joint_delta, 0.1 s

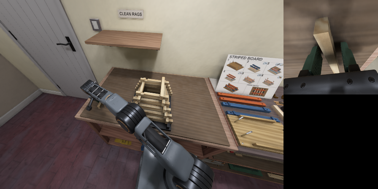R joints -63 63 38 -13 71 60, 400 567 833, 26 3 -97, -10 100 0, 42. Torso joints 372. Base. Camera 18 182 1398, 66 13 -74, 20 -98 0

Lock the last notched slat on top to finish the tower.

R500501499500500500460 B500500500
